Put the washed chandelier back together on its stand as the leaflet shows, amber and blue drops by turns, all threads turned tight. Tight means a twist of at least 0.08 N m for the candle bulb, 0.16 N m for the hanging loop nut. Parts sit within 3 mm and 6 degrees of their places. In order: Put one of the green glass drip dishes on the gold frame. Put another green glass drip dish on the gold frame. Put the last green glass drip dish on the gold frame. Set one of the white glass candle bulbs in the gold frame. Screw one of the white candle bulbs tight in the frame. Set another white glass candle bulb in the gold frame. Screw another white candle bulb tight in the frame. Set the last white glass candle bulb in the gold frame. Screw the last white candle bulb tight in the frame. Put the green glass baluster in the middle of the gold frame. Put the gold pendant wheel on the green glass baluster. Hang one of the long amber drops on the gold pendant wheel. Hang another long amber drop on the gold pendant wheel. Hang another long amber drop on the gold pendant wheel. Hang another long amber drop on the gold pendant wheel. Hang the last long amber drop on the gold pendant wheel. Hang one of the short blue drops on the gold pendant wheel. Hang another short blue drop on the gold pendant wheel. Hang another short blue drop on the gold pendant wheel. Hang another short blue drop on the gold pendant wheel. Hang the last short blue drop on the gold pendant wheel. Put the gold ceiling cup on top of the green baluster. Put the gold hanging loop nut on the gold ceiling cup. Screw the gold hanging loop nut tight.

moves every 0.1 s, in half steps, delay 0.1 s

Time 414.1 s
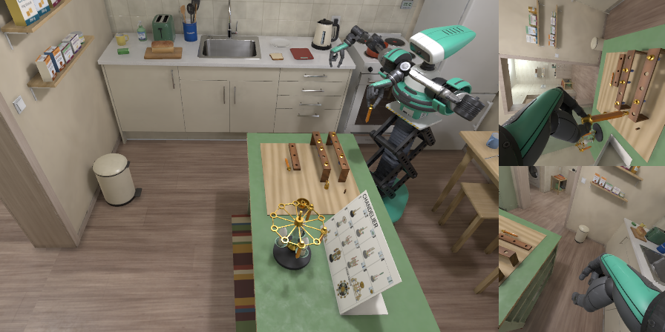C542 R638721733501597474400500498016t515525625i515568625m506544574r490540566l479538559e712711806 L662712606481577440595500470003t516467624i517445626m507455563r490457556l478458551e758688574

B473461565
L499498504 B472460568
B471458570
B470457572
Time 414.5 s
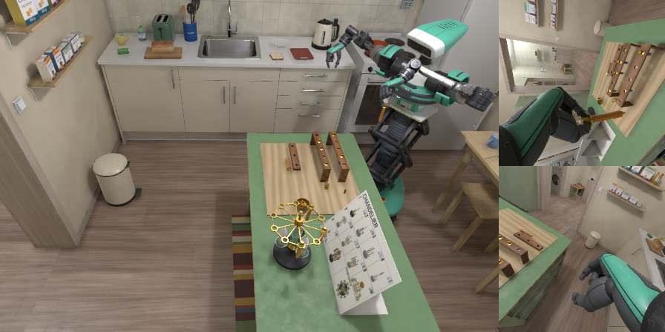C542 R633721730505597474402500482016t515525625i515568625m506544574r490540566l479538559e697711813 L678712609491577437599500486003t516467624i517445626m507455563r490457556l478458551e775688590

B469456574
B469456575
B469455575
B470456574
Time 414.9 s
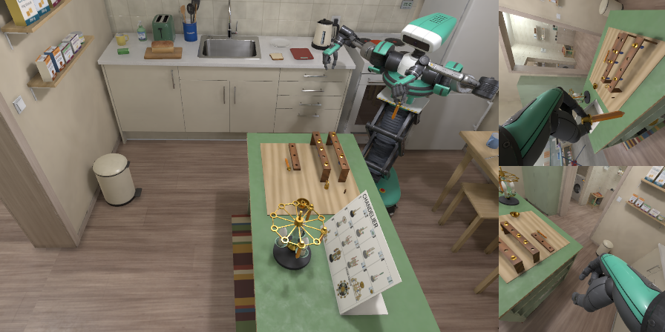C542 R628721724511597476409500459016t515525625i515568625m506544574r490540566l479538559e668711820 L700712617506577437600500510003t516467624i517445626m507455563r490457556l478458551e801688624

B470457573
B471458570
B471460568
B473462564
